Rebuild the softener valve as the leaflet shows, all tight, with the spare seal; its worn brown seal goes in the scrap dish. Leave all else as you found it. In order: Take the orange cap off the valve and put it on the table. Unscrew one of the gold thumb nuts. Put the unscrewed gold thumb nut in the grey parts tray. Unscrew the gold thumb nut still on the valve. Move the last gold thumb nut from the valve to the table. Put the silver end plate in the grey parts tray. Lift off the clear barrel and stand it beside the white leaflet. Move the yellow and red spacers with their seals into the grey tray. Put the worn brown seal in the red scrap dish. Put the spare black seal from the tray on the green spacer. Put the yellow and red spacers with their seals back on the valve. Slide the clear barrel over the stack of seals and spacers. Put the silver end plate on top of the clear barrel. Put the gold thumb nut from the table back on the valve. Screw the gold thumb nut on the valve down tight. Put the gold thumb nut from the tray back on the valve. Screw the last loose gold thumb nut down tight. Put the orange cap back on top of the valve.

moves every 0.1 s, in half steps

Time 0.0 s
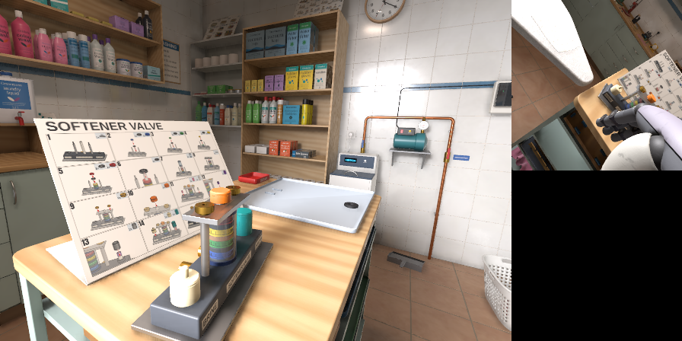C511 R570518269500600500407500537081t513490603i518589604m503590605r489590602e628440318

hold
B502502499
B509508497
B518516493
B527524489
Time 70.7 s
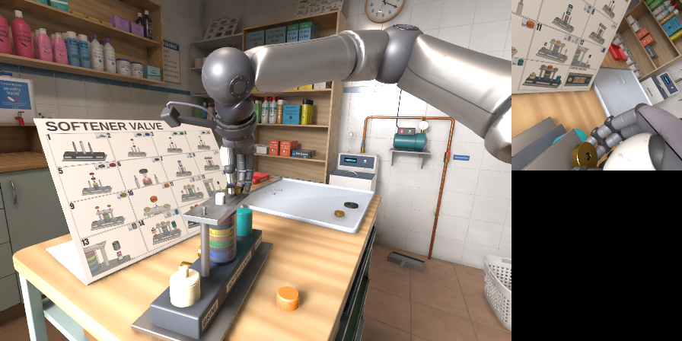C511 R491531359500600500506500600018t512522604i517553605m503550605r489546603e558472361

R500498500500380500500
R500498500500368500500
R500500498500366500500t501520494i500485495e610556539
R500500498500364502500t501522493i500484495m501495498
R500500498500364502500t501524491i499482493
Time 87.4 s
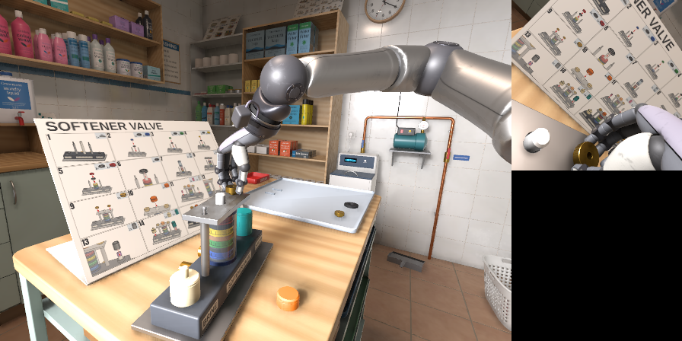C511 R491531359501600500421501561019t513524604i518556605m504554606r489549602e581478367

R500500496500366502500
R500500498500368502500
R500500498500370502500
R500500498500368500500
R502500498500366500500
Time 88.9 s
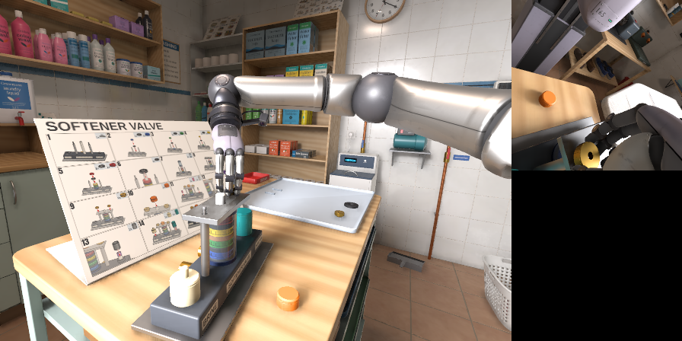C511 R491531359499600499517500401023t513522605i518558605m503556606r489551602e556489367

Rt500494500i500506500m500509500r500511500
Ri500504500r500511500
Rm500504500
hold
hold
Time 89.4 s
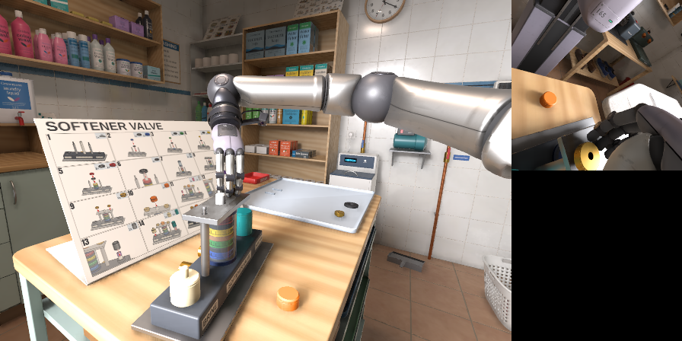C511 R491531359500600500517500401035t513516604i518563605m503564606r489563602e556489367

R502498498500528500500e523504510
R500498496502572500500
R502498498502612500500
R502498498500632500500e617502524
R502498496498640502500
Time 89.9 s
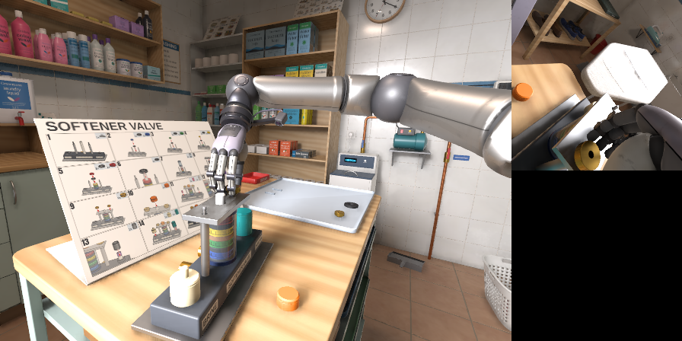C511 R491531359501600502467502406035t513516605i518563605m503564606r489564602e568489370

R499498494498642502500
R499496494498638502500
R499496494498632502500e574492495
R499496494498626502500
R498498496498622502500
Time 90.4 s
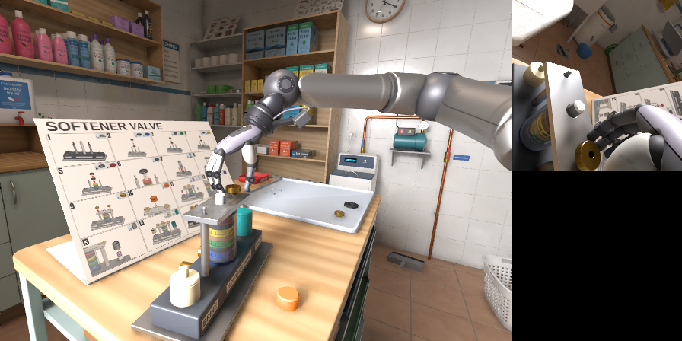C511 R491531359501600501404501474035t513516605i518563605m503564606r489564602e586487370

R498498496500620502500
R498498496500622502500e481456486
R498498498502628502500
R496498500502636502500
R496496500502640504500e407432466
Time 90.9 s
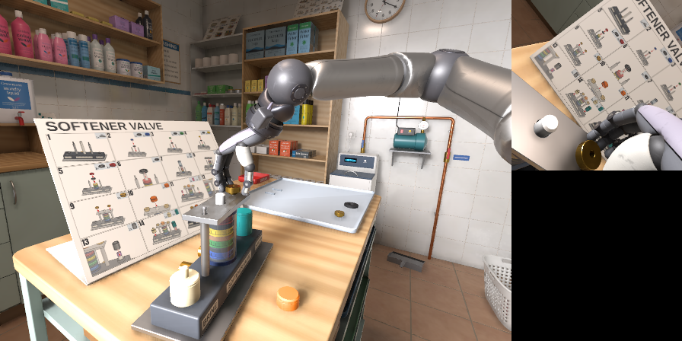C511 R491531358501600500419501558035t513516605i518563605m503564606r489564602e582477367

R496496500502642502500t500501500i499499500m500498500r500499500
R498498500502642502500t500505500i499495500m500494500r500495500
R498498500502642502500e383464448
R500498496502614500500t499505500i500495500m500494500r500495500
R499498494502570500500t499504500i500495500m500494499r500495500
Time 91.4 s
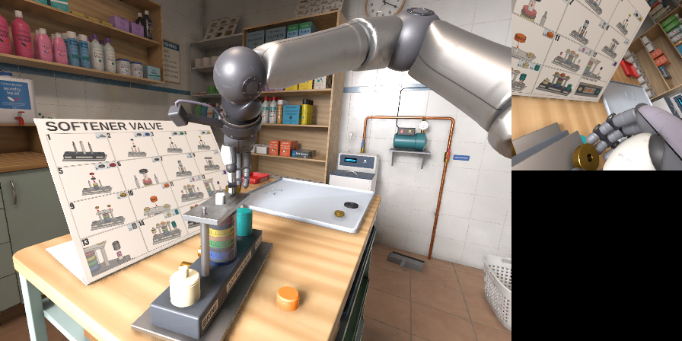C511 R491531359500600500504500600026t513520605i517559605m503558606r489559602e560467358

Rt500499500i500495500m500494500r500495500
R502500498500510500500i500495500m500494500r500495500
Rt501504499i500499499m500499499r500494500
Rt501511498i500497499m500498498
R500498496500490500500t502516496i500494498m500498498
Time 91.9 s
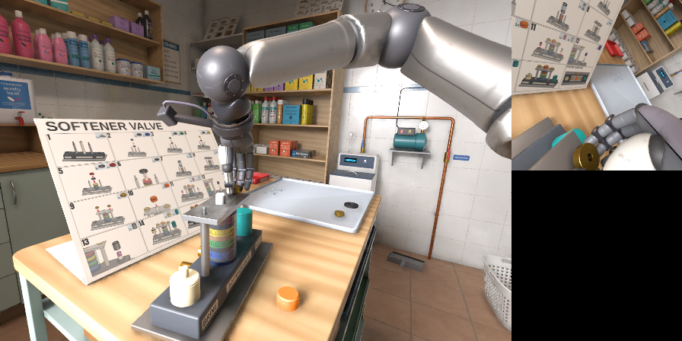C511 R491531359500600500517500598021t512521604i518555605m503554605r489551602e557467356

R500498498500452500500i500493498m500496498
R500498498500412500500i500491498m500494498e571514534
R500498498500380500500
R500498498500368500500t501513497m501495499
R500498496500364500500t500513497m501496499e611558548
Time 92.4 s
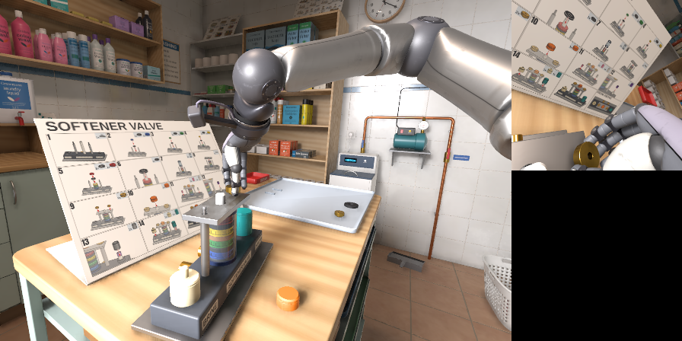C511 R491531359500600500460500592019t514522604i518555605m503553605r489550602e570470362

R500498496500364500500
R500498496500364502500
R500498496500366502500
R500498496500368502500e544560518
R500498496500370502500
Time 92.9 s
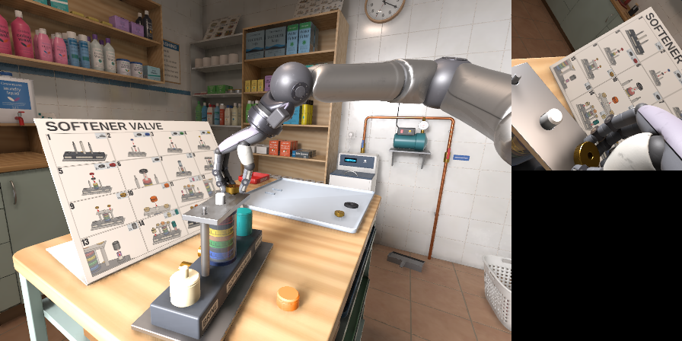C511 R491531359501600500402501520019t513523604i518555606m504554605r489550602e587483369

R500498498500370502500
R502498498500370502500
R502498498500368502500
R502498498500366502500
R502498498500364502500e404512500
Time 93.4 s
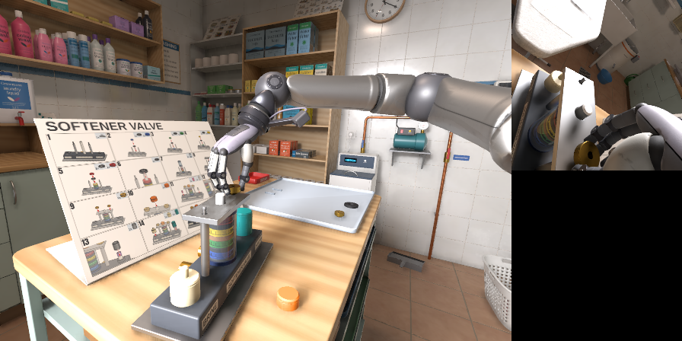C511 R491531359501600500425501434019t513523604i518555606m504554606r489550602e580488371

R502498498500362502500
R502498498498362500500
R502498498498368500500t500510497i499492497m500496498
R502498496500404500500t500504499i500497499m500498499
R502498496500446500500t500499500i500501500m500501500r500501500
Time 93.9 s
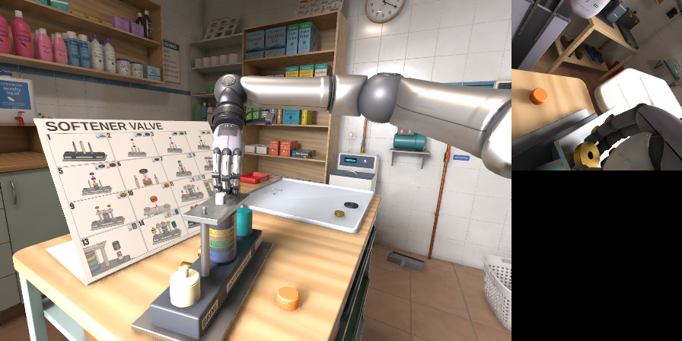C511 R491531359500600500508500400020t513523604i518556605m503554605r489550602e558489368

Rt500498500i500502500m500502500r500502500
Rt500497500i500503500m500504500r500504500
Rt500496500i500504500m500504500r500505500
Rt500494500i500506500m500508500r500511500
Rt500496500m500506500r500510500
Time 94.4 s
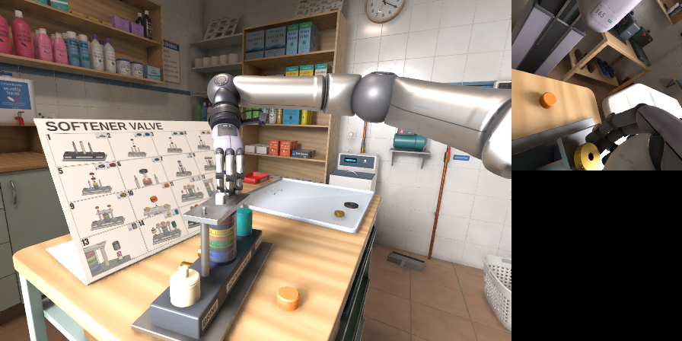C511 R491531359500600500517500401030t513518604i518561605m503560606r489556602e556489367

hold
Rm500501500
R500498498500504500500
R500498498500540500500
R500498498502584500500
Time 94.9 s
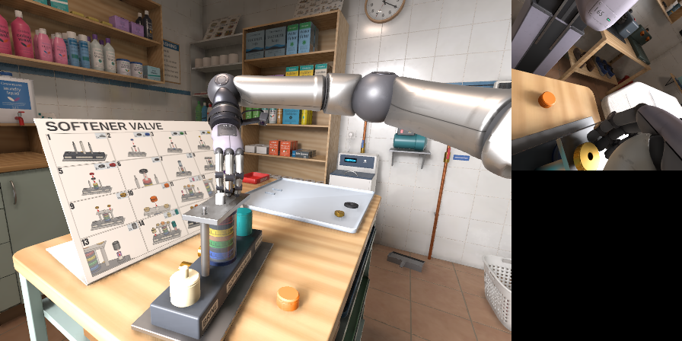C511 R491531359500600500512500401036t512515604i518564605m503564605r489563602e557489367

R502498498502620500500e607502527
R504496498500636502500
R502498496498642502500
R499496494498642502500
R497498494498636502500e588492498
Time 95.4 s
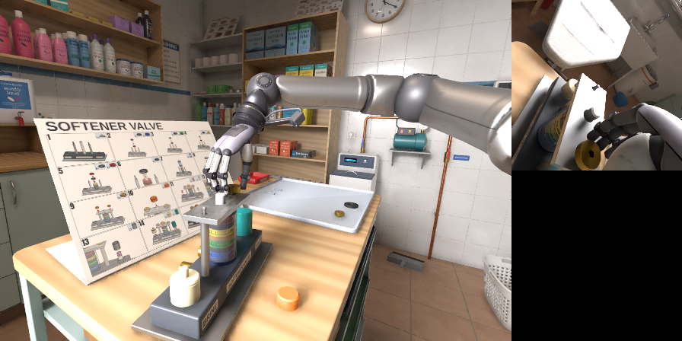C511 R491531359501600501428502431036t512515604i518564605m503564605r489563602e579488371

R497496494498630504500
R497496494498624504500
R500496496498620502500
R498498496500620502500e497462486
R498498498500624502500
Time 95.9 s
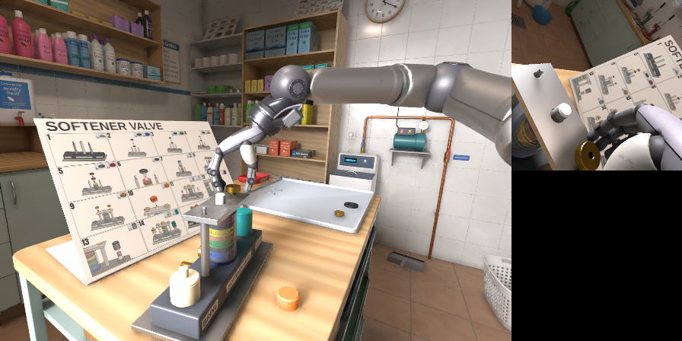C511 R491531359501600500401501513036t512515604i518564605m503564605r489563602e588483369

R498498498500630502500
R496496500500636502500
R496496500502640502500e400430461
R498498500502642502500t500504500i500496500m500496500r500497500
R498498498502644502500t500505500i500495500m500495500r500495500
